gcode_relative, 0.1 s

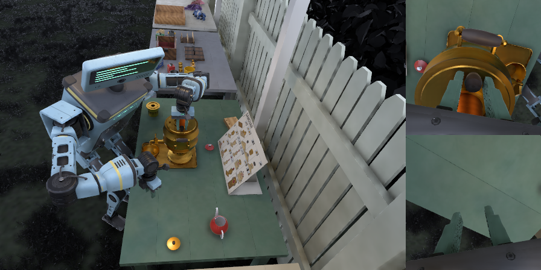R 469 -202 152, 0 0 -100, 97 -22 0, 34. L 419 136 288, 0 0 -100, -83 -56 0, 30. Base. Camera 942 -732 1155, -31 68 -67, 87 49 9

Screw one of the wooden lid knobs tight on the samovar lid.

T2 G91 G1 X0.0 Y0.0 Z0.0 A0.0 B0.0 C2.5 S38.0
